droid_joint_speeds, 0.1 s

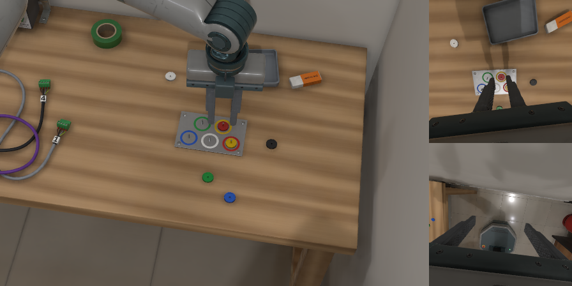R joints 113 5 -92 69 -69 98 -114, 634 53 295, 0 0 -100, 0 -100 0, 128. L joints 117 88 -123 104 90 -84 112, 453 606 41, 0 0 -100, 100 9 0, 29. Torso joints 619. Camera 516 -110 1152, -5 51 -86, 99 15 3

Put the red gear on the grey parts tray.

[0.00, 0.00, 0.00, 0.00, 0.00, 0.00, 0.00, 0.00, -0.03, 0.00, 0.03, 0.00, 0.00, 0.00, 0.00, 0.77, 0.000]
